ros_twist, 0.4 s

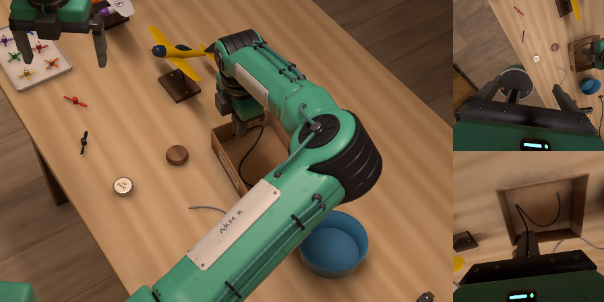R 660 -379 92, 0 0 -100, -86 -50 0, 3. L 569 -102 364, 0 0 -100, 0 -100 0, 110. Camera -232 -430 1173, 61 5 -79, 7 -100 -1

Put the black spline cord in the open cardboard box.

right_twist: {linear: {x: 0.017, y: 0.008, z: -0.125}, angular: {x: 0.00, y: 0.00, z: 0.00}}
right_gripper: {position: 0.000}
left_twist: {linear: {x: 0.000, y: 0.000, z: 0.000}, angular: {x: 0.00, y: 0.00, z: 0.00}}
left_gripper: {position: 0.110}
